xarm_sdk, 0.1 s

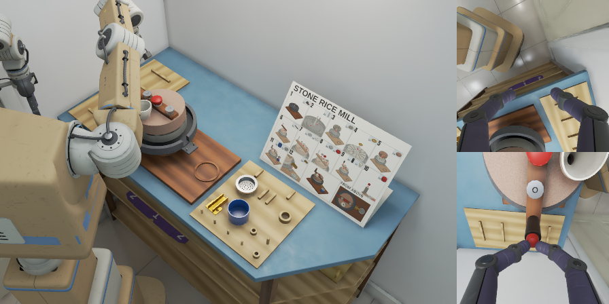R 577 -173 280, 14 16 -98, -78 62 -1, 6, tips 0 -12 145, 0 11 146. L 404 90 254, 0 0 -100, 88 48 0, 50, tips 0 34 146, 0 -33 147. Base. Camera -565 -531 1229, 64 2 -77, 3 -100 0
right.set_servo_cartesian([577.1, -173.4, 280.2, -179.7, 12.2, -128.6])
right.set_gripper_position(41)
right.move_thumb(0.0, -11.6, 145.3)
right.move_index(0.0, 11.1, 145.5)
left.set_servo_cartesian([403.8, 90.3, 254.3, 179.9, 0.3, 118.8])
left.set_gripper_position(340)
left.move_thumb(0.0, 33.9, 146.2)
left.move_index(0.0, -33.2, 147.0)
base.move(0.0, 0.0, 0.0)

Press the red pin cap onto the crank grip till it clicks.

right.set_servo_cartesian([575.4, -173.6, 269.1, -180.0, 11.9, -128.7])
right.set_gripper_position(0)
right.move_thumb(0.0, -7.6, 144.3)
right.move_index(0.0, 4.1, 143.5)
left.set_servo_cartesian([404.4, 90.4, 254.1, 180.0, 0.2, 118.8])
left.move_thumb(0.0, 34.0, 146.2)
left.move_index(0.0, -33.0, 147.0)
base.move(-0.1, -0.1, 0.0)
